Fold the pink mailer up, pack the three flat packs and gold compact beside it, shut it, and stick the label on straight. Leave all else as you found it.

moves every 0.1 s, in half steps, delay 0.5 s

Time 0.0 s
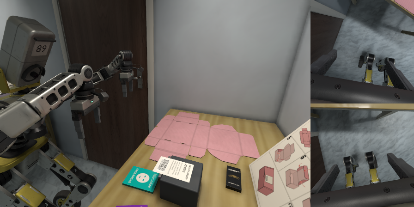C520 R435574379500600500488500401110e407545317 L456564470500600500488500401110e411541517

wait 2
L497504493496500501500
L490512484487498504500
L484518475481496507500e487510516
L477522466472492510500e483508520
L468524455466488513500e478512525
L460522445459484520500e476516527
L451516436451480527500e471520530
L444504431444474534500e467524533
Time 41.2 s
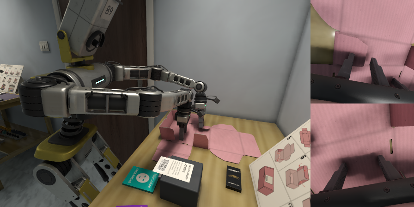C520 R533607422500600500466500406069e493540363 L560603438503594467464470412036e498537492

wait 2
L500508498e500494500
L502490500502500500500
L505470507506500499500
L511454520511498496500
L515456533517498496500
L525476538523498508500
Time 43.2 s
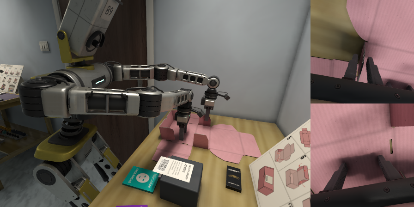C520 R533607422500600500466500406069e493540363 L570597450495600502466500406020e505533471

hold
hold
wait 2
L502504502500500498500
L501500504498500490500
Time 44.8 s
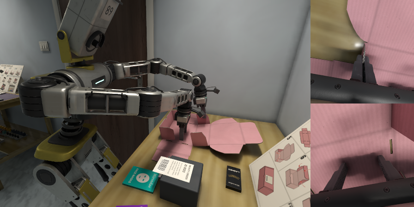C520 R533607422500600500466500406069e493540363 L567594451527596491466501406002e496526497

L453544519504502511500
L451556519507500519500
L455566519513500534500
L459572516517502547500e530496472
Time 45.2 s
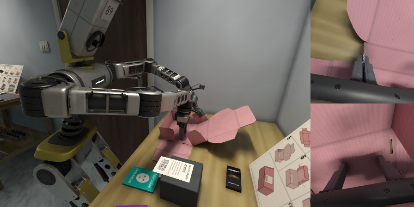C520 R533607422500600500467500406069e493540363 L562592453552583482467500406003e484528512

L472562512520502556500e550490453
L480548509522500558500
L489532506524500558500
L493522505520500554500
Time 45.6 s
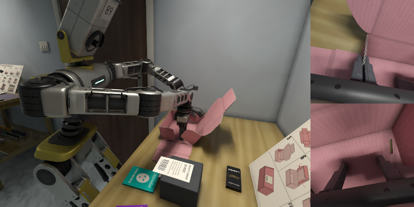C520 R533607422501600500467500406069e493541364 L554595456551584482467500406002e479529517

L495520503513500536500
hold
hold
hold
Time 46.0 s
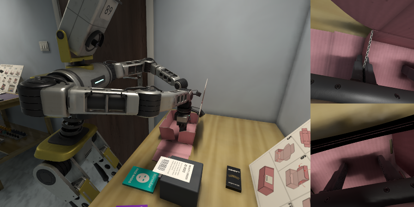C520 R533607422501600500467500406069e493540364 L547602459522597492466500406003e486527510

R494486501500502502477
R487440506500502502460
R473406516502500500469
R456406526502498500471
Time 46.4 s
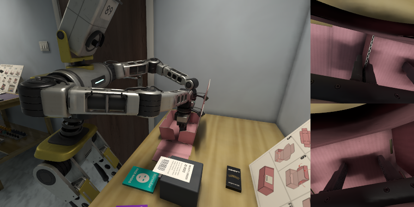C520 R533607422501600500467500406069e493540364 L547602459499600500466500406003e493527501

R436426535500498500500
R423448543
R412476549
R414506548
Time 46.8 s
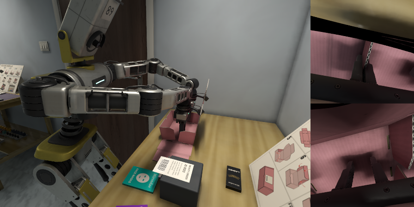C520 R531601423500600499466499406029e494537362 L547602459499600500466500406002e493527501

R442550534
R482580513
R519554497
R538508488
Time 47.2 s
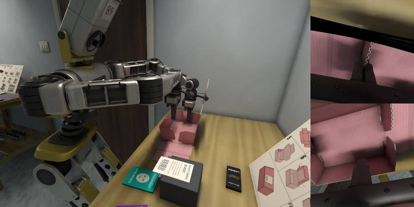C520 R518584429501600500467500406000e494528362 L547602459499600500466500406002e493527501

R532492491
R510498498
R489506506 L500522502500500498500
R473510504 L500524502497500491500
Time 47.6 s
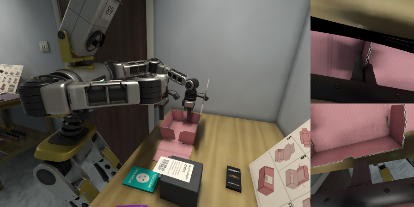C520 R506592436500600500467500406000e493532366 L547602459499600500466500406002e493527501

R464504470507500497500 L500524502488500496500
R460494429513500496500 L499520504483500507500
R459486409515500496500 L499518504480500513500
R459486407515500496500e496486378 L500518502480500513500
